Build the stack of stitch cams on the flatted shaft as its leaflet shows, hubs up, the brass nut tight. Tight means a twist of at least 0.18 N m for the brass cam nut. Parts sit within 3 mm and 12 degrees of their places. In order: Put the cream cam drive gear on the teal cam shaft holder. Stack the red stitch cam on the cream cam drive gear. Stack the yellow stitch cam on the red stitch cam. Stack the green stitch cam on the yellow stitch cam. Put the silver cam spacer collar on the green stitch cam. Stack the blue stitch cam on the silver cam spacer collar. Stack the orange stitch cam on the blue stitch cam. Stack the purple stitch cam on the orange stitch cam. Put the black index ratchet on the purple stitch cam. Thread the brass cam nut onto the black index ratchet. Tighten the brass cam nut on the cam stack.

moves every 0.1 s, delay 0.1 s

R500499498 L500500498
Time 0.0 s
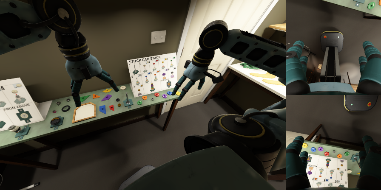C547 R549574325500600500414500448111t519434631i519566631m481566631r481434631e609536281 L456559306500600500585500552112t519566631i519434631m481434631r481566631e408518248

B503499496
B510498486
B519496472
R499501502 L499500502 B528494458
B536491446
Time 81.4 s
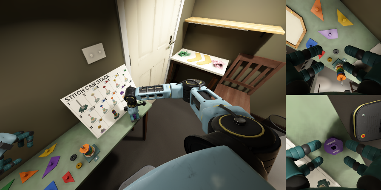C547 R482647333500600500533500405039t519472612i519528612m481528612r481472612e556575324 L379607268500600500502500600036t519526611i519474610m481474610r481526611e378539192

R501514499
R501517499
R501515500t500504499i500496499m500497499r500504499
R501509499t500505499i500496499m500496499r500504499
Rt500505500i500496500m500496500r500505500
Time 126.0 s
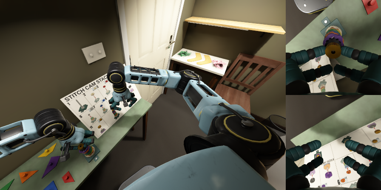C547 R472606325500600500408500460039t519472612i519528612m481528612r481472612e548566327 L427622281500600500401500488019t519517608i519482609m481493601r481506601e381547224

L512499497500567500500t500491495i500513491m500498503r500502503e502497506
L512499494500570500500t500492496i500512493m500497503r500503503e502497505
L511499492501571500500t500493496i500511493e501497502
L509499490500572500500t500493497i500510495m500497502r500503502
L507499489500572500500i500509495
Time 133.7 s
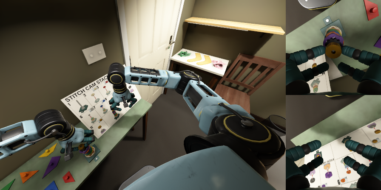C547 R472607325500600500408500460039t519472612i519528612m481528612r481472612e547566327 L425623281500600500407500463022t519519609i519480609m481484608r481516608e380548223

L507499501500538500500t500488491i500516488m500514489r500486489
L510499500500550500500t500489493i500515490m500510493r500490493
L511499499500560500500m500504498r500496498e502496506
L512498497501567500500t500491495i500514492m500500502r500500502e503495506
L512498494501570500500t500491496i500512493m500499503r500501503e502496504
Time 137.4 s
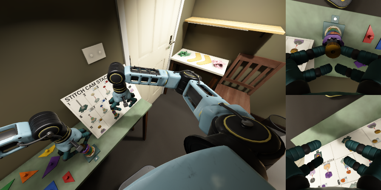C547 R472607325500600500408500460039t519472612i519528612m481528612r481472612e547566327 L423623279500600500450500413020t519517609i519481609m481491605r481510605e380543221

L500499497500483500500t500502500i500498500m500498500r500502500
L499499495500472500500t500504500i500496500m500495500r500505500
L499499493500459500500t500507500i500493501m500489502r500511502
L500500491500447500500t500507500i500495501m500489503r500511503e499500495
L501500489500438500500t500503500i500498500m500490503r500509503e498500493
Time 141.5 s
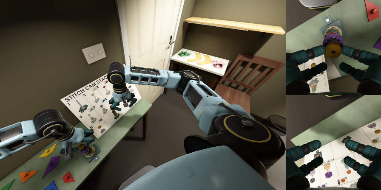C547 R472607325500600500408500460039t519472612i519528612m481528612r481472612e547566327 L425623281500600500409500459022t519519610i519481610m481482609r481518609e380548222

L503500500500513501500t500492494i500511492m500508494r500492494e502496505
L504499500500523500500t500488492i500516488m500512490r500488490
L507499500500538500500t500488492i500516488m500512491r500488491
L509499500500550500500t500488493i500516489m500507495r500493495
L511499499500561500500t500490495i500515491m500501501r500498501
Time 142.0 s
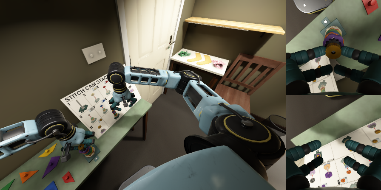C547 R472607325500600500408500460039t519472612i519528612m481528612r481472612e548566327 L427623281500600500401500488019t519517608i519482608m481494601r481506601e381547224

L512499497500567500500t500491495i500514492m500499502r500501502e503497507
L512499494500571500500t500492496i500512493m500498503r500502503e502495505
L511499492500572500500i500511494m500498502
L509499490500573500500t500493496i500510494r500502501
L507499489500573500500t500493496m500498501r500502501
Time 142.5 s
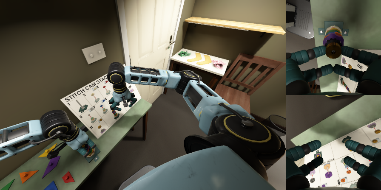C547 R472607325500600500408500460039t519472612i519528612m481528612r481472612e548566327 L431623280500600500434500575019t519518609i519482609m481492604r481508604e381546225

L505499487500573500500t500493497i500509495m500498501r500502501
L502499487500572500500r500502501e498496494
L499499487500572500500e499495494
L497500488500572500500
L495500489500569500500
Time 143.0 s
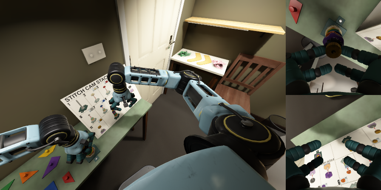C547 R472607325500600500408500460039t519472612i519528612m481528612r481472612e547566327 L432623275500600500532500595020t519518609i519482609m481490605r481510605e380545222

L494499491500564500500
L494499493500554500500
L495500495500542500500
L497500497500527500500
hold
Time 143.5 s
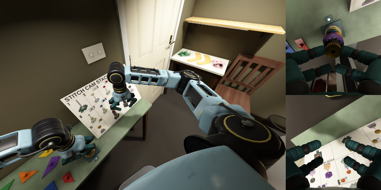C547 R472607325500600500408500460039t519472612i519528612m481528612r481472612e547566327 L429623272500600500590500543020t519518609i519482609m481490605r481510605e379545219

hold
hold
hold
L500499498500503500500i500511493m500501499r500499499
L500499498500506500500t500489493i500516489m500506496r500494496e500496500
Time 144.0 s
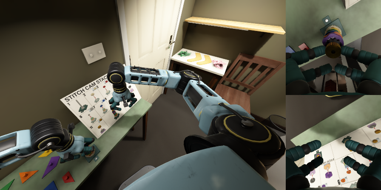C547 R472607325500600500408500460039t519472612i519528612m481528612r481472612e547566327 L429623272500600499594500535019t519517609i519482609m481490605r481510605e379545219

L498499498500513500500t500488491i500518486m500508494r500492493
L498500498501518500500t500486491i500519486m500508495r500492494
L497500498501524500500m500505497r500495497
L496499498501529500500i500519486
L495499499500532500500
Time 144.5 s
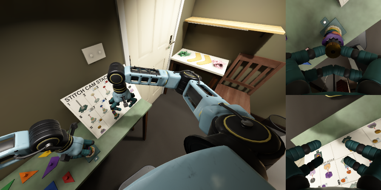C547 R472607325500600500408500460039t519472612i519528612m481528612r481472612e547566327 L428623272500600500600500510018t519517609i519482609m481494602r481506602e379544218

L495499499500534500500
L495499500500534500500
L495499500500533500500
L495499501500530500500e500497499
L496499501500526500500e501496501
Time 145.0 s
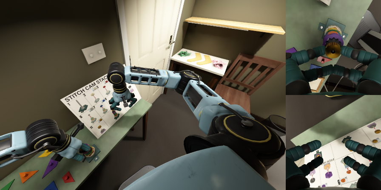C547 R472607325500600500408500460039t519472612i519528612m481528612r481472612e547566327 L425623272500600499593500463018t519517609i519482609m481494602r481506602e379544217

L497499501501520500500
L498499500501514500500
hold
L500499499500503500500
hold
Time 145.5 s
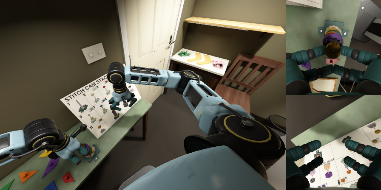C547 R472607325500600500408500460039t519472612i519528612m481528612r481472612e547566327 L425623273500600500584500445018t519517609i519482609m481494602r481506602e379543216

hold
L498499501500514500500
L497499502500527500500
L496499504500537500500
L496499504500540500500
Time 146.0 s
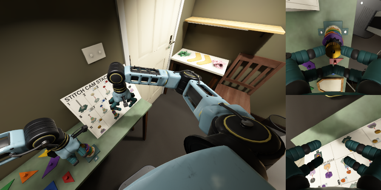C547 R472607325500600500408500460039t519472612i519528612m481528612r481472612e547566327 L424623273500600500569500427018t519517609i519482609m481494602r481506602e379543217

L497499505500539500500
L498499505500536500500
L499499504500532500500e501497504
L499499504500529500500
L500499503500524500500
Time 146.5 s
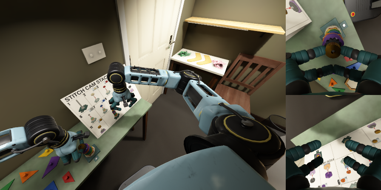C547 R472607325500600500408500460039t519472612i519528612m481528612r481472612e547566327 L423623275500600500525500403018t519517609i519482609m481494602r481506602e379543218

L500499503500520500500
L500500502500514499500
L500500501500510499500
hold
L501500499500499500500
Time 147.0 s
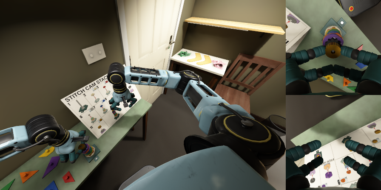C547 R472607325500600500408500460039t519472612i519528612m481528612r481472612e547566327 L422623276500600500505500400019t519517609i519482609m481494602r481506602e379543219

hold
hold
hold
hold
L500499501500506500500
L500499502500511500500
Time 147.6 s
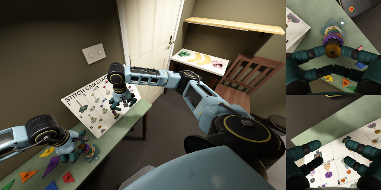C547 R472607325500600500408500460039t519472612i519528612m481528612r481472612e547566327 L422623276500600500508500400018t519517609i519482609m481494602r481506602e379543218

L500499502500511500500
hold
hold
hold
hold
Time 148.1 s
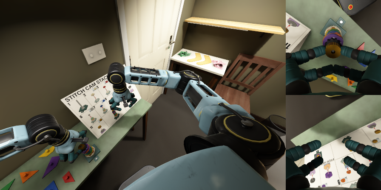C547 R472607325500600500408500460039t519472612i519528612m481528612r481472612e547566327 L422623277500600500498500400019t519517609i519482609m481494602r481506602e379544219

Lt500493496i500511493m500502499r500498499
Lt500501500i500501500m500499500r500499500
Lt500502500i500498500m500498500r500502500
Lt500504500i500496500m500496500r500504500
Lt500508501i500491501m500487503r500514503
Lt500511503i500487504m500483507r500517507
Lt500508503i500493503m500484508r500516508
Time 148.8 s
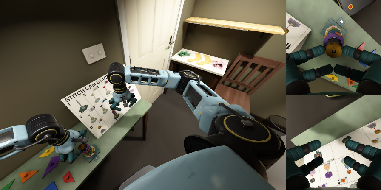C547 R472607325500600500408500460039t519472612i519528612m481528612r481472612e547566327 L422623277500600500497500400031t519524610i519476610m481487604r481513604e379543219

Lt500502501i500498501m500489506r500511506
hold
Lm500497502
Lm500498501r500502501
hold
L499494500
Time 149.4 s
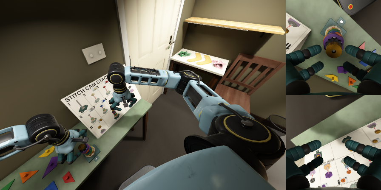C547 R472607325500600500408500460039t519472612i519528612m481528612r481472612e547566327 L422623277500600500497500400039t519528612i519472612m481473612r481527612e379543219

L496483502500499500500
L486473509500492500500
L471469519500480501500
L458469527500469501500
L451471532500463500500
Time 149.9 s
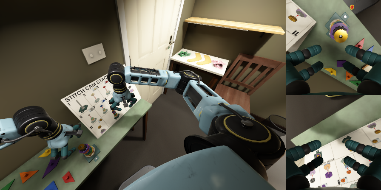C547 R472607325500600500408500460039t519472612i519528612m481528612r481472612e547566327 L414614282500600500515500401039t519528612i519472612m481473612r481527612e379541217

L453475530500467500500e503491506
L461480525501475501500
L473486516501485501500
L485492508
L495496503
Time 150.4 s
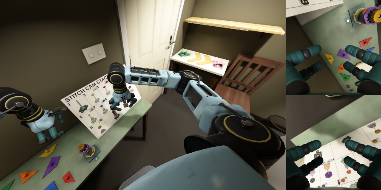C547 R472607325500600500408500460039t519472612i519528612m481528612r481472612e548566327 L399606292501600500547500412039t519528612i519472612m481473612r481527612e380538218

hold
hold
hold
hold
hold
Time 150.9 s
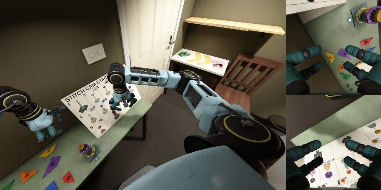C547 R472607325500600500408500460039t519472612i519528612m481528612r481472612e547566327 L399606292500600500547500412039t519528612i519472612m481473612r481527612e380538219

hold
hold
hold
